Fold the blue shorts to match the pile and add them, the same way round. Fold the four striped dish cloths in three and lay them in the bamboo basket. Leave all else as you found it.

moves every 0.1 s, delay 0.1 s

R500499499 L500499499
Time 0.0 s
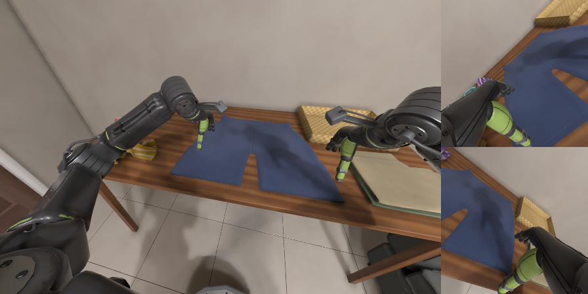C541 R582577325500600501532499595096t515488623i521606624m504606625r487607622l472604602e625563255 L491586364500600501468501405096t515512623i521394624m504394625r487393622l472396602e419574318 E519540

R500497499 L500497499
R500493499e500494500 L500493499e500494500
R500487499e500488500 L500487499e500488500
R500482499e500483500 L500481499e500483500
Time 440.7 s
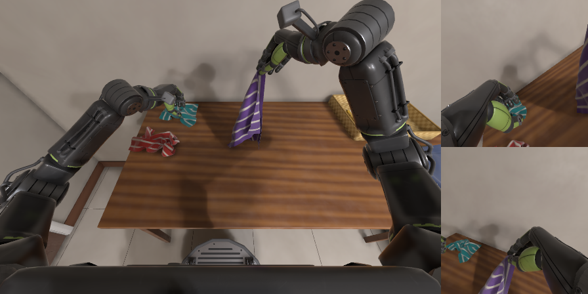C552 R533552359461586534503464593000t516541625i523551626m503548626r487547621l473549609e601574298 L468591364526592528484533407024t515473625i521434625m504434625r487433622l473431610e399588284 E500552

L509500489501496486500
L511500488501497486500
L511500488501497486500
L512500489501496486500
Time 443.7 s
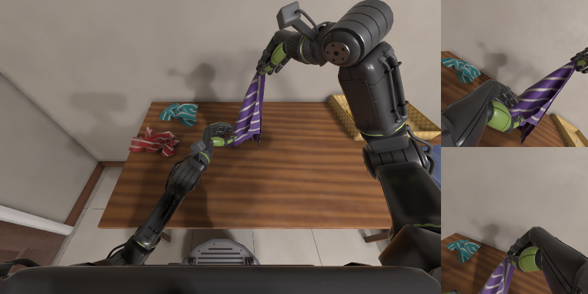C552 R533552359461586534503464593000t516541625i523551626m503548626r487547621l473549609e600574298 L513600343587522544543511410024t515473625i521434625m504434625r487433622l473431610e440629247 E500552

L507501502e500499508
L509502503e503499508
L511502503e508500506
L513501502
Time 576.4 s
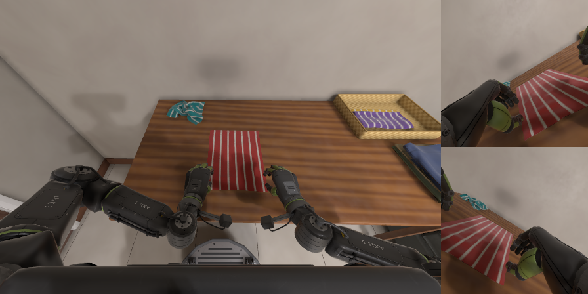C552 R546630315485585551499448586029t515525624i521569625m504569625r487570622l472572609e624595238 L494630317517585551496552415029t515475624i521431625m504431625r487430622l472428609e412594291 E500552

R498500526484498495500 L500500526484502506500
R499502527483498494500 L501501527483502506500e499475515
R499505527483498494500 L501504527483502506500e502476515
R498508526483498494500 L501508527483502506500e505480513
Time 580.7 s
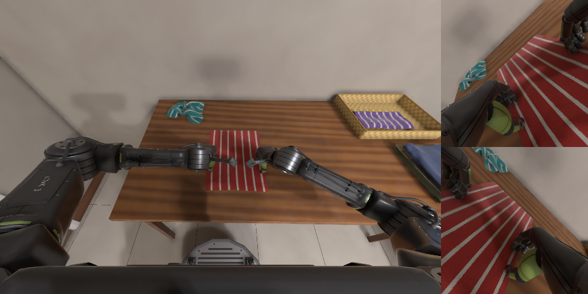C552 R546644338500600501490499599038t515520624i521573625m504573625r487574622l472576609e612598269 L495644340500600501486501401037t515480624i521427625m504427625r487426622l472424609e417580302 E500552

hold
Rm500501500
hold
Ri499500500
R499503499
R499502499499500500500t501500500 Lt499500500
Rm501500501 L499503499
hold
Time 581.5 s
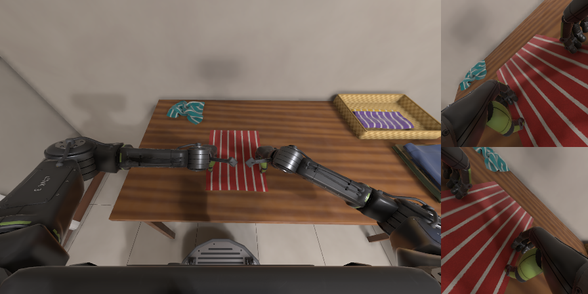C552 R546644338500600500490500599037t515521625i521573625m504574625r487574622l472576609e612598270 L495644340500600501486501401037t515480624i521427625m504427625r487426622l472424609e417580301 E500552

R500503499 Lm499500501
Rt501500499
hold
Rm499501500 Lt500499500
Ri501501500 Lm500499500
Rm499502501
Rt500504500i500496500m500496500r500495500l500494500 Lt500495500i500504500m501505500r500506500l500505500
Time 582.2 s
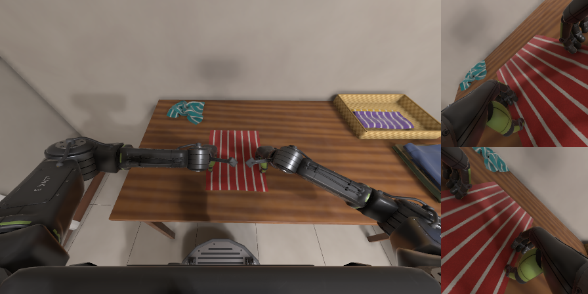C552 R546644338500600501490499599037t516520624i521573625m504573625r487574622l472576609e612598270 L495644340500600501486501401038t515480624i521427625m503427625r487426622l472424609e417580302 E500552

Lm501505500
Ri500496500m500496500r500495500l500495500 Li500504500m500505500r500506500l500505500
Rt499503500i500496500m500496500r500495500l500495500 Lt501495500i500504500m500505500r500506500l500505500
Ri500496500m500496500r500495500l500495500 L499502499r500506500l500505500
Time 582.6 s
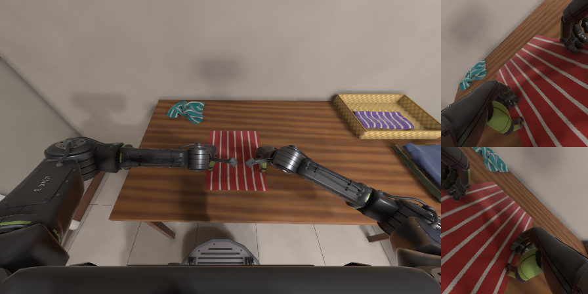C552 R546644338500600501490499599030t516524624i521569625m504568625r487568622l472570609e612598270 L495644339500600501486501401030t514477624i521432625m504432625r487433622l472430609e417580302 E500552

Rt500503500i500496500m500496500r500495500l500495500 Lt501495500i500504500m500505500r500506500l500505500
Rt500504500i500496500m500496500r500495500l500495500 Lt500494500i500504500m500505500r500506500l500505500
R500503498i500496500m500496500r500495500l500495500 Lt500494500i500504500m500505500r500506500l500505500
Rt500504500i500496500m500496500r500495500l501495500 L499503499t500494499i500504500m500505500r500506500l500505500
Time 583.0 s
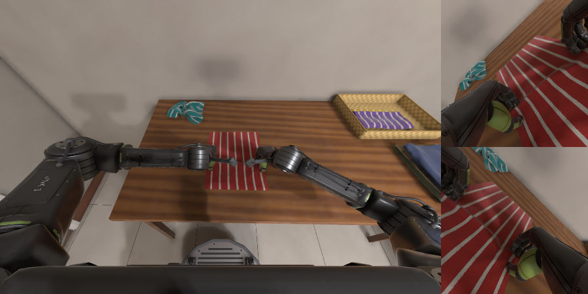C552 R546644338500600501490499599023t515526624i521565625m504563625r487561622l472563609e612598270 L495644339500600501486501401020t515473625i521437625m504439625r487441622l472437609e417580301 E500552

Rt500504500i500496500m500496500r500494500l501495500 Lt501494499i500504500m500505500r500506500l500505500
Rt500505500i500496500m500496500r500494500l500495500 Lt501494500i500504500m500505500r500506500l501506500
Rt500505500i500496500m500496500r500494500l500495500 Li500504500m500504500r500506499l501506500
R500503499t500506500i500496500m500496501r500494500l500495500 Lt500495500i500504500m500504500r500505499l500506500
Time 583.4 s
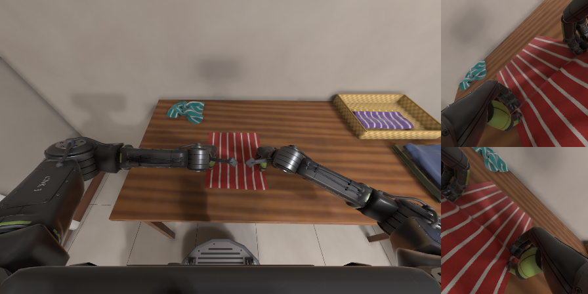C552 R546644338500600500490500599015t515529624i521560625m504558625r487554622l472556609e612598270 L495644339500600501486501401009t515468624i521442625m504445625r487449622l472444609e417580302 E500552

Rt500506500i500495500m500496500r500494500l500495500 Lt500494500i500504500m500505500l500505500
Rt500507500i500495500m500495500l500495500 Lt500493500i500504500m500505500l500504500
Rt500507500i500495500m500495500 Lt501498499i500505500m500506499
Rt500508499i500495500m500495500 Li500505500m500501499
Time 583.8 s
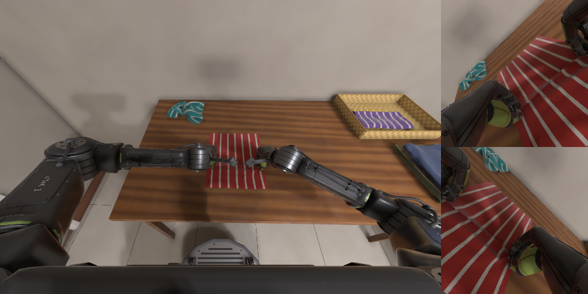C552 R546644338500600500489500599005t515534625i521554626m504553625r487547622l472550609e612598270 L495644340500600501486501401004t514466626i521446626m504448626r487453621l472450610e417580302 E500552

R500502500t500502499i500494499m500495500 L499503500i500506499
Ri500494498m500495499 Lt500494498i500502499m500501499
R500503499t501511497i499496498m500498498 Lt501487497i499504498m500504499
Rt502518495i499495498m500498498 Lt501481494i499506497m500505498
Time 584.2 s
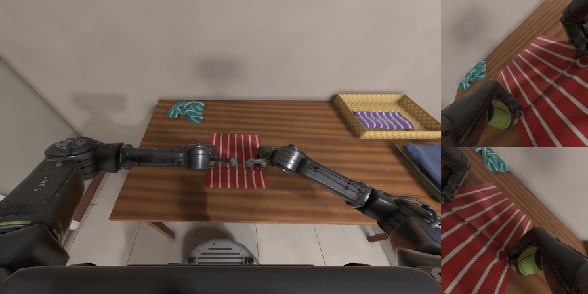C552 R546644338500600500490500599000t514534625i521549625m504549626r487547622l472549609e612598270 L495644340500600501486501401001t515467625i521451625m504449625r487453621l472451609e417580301 E500552

Rt503523493i499492497m501497498 L498503498t502479493i499506497m501506498
Rt503521493 Lt502479493i499506497
hold
Lt502479493
Lm500506497
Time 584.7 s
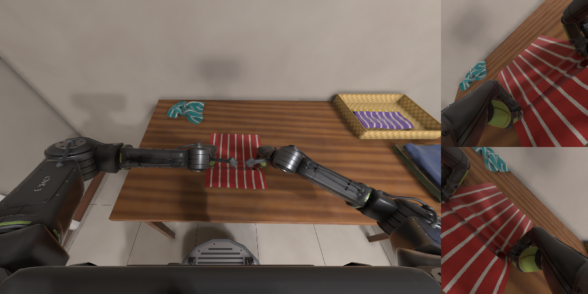C552 R546644338500600500490500599000t514544623i521550625m505548624r487547622l472549609e612598270 L495644340500600501486501401000t514465625i520453624m504450625r487453621l472451609e417580301 E500552

hold
hold
R500503499
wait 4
R500502499
hold
hold
R500503499
hold
hold
R500502499
hold
hold
R500498499500500499500 L498499499
R500494499 L498494499
R500486501501500500500 L499485499
R499479501502499500500 L499477498501500500500
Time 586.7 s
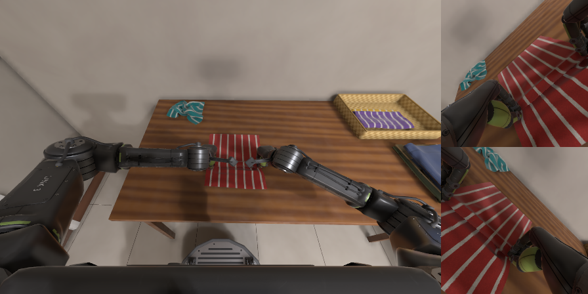C552 R546643338500600500489500599000t515545623i522551626m505549625r487547622l472549609e612598270 L495643339500600501486501401000t514464625i520453624m504450625r487453621l472451609e416580301 E500552

R499480500 L499479498t502482493m500506498
R500486499 L499486499
R500493499 L500493500
Rm500497498r500504500l500503500 Lt503481493i500505498
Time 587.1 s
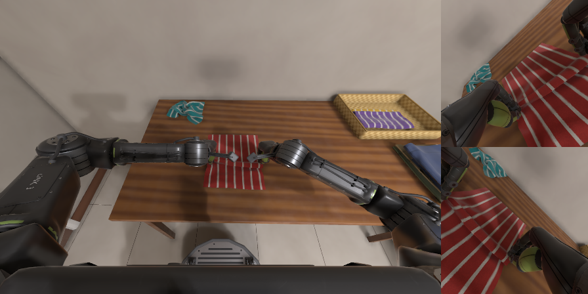C552 R546636338500600502489498599000t515545623i522551626m505549625r487547622l472549609e613596271 L494636339500600502486502401000t514462624i520455624m503451625r487453621l472451609e415576302 E500552

R499499500l500504500
hold
Rt502509497i499492497m500498499
Rt501499500i500497499m499501500 Lt503481493m501506497
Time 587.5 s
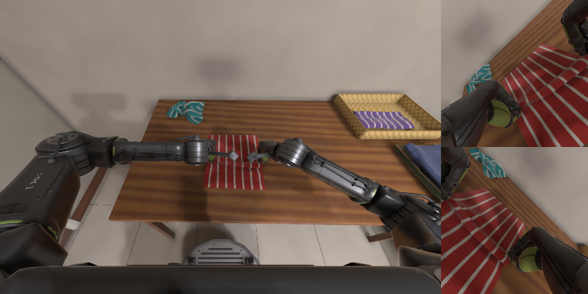C552 R546635338500600502489498599000t514545623i522551626m505549625r487551622l472552609e613596271 L495635339500600502486502401000t513462624i520455624m503451626r487453621l472451609e415576302 E500552

Ri500498499
Rt500500499
hold
Rt500500499
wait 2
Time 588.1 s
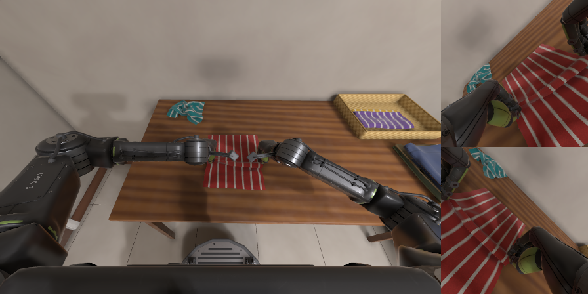C552 R546635338500600502489498599000t514543622i522551626m504549624r487551622l472553609e613596271 L495635339500600502486502401000t513461624i520455624m503451626r487453621l472451609e415576302 E500552

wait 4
R499499499501500500500
R499500499t500497501i500503501m500504501r500504500l499504501
R498501499501499500500t500486502i501513502m500511501r500512500l498512501
R498501500501499500500t500478502i501520501m499520501r500523501l500518500
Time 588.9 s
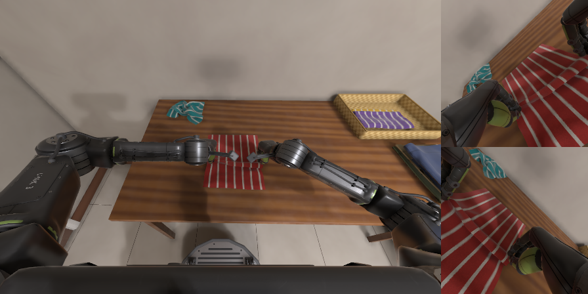C552 R546636338500600503488497599000t514541623i522553626m504552625r487554622l472555610e613596271 L495635339500600502486502401000t513461624i520455624m503451626r487453621l472451609e415576302 E500552

R497501500501499500500t500480500i499520499m501515499r500517500l501515500
R497501500502499500500m501513500r500510499l501510500
R497501500t501496500i499505499m501507500r500504499l501507499
R498501499501499501500i499501500
